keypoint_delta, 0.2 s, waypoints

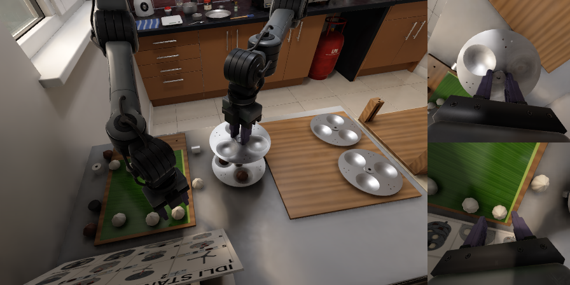R -135 522 248, 0 100 0, 79 0 62, 54. L 53 427 414, 0 100 0, 67 0 -74, 29. Base. Camera 587, -4 74 68, 100 5 0

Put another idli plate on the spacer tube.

R500500500 L498505502491501510509501491 B500500500
